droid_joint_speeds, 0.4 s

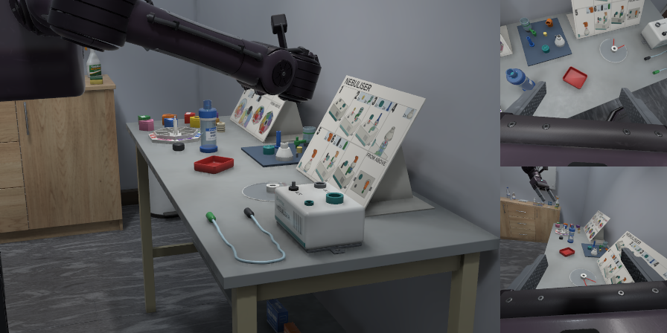R joints 12 90 -32 111 2 55 -123, 465 -217 1157, 24 97 -7, 94 -22 26, 110. L joints 63 125 -62 121 -43 33 -100, 394 445 1159, 58 -36 -73, -50 -87 3, 110. Torso joints 795. Base. Camera -35 -1351 1312, 35 90 -27, 93 -37 -1

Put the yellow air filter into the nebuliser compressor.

[0.00, 0.00, 0.00, 0.00, 0.00, 0.00, 0.00, 0.00, 0.00, 0.00, 0.00, 0.00, 0.00, 0.00, 0.00, 0.00, 0.000, -0.006, 0.049, -0.246]
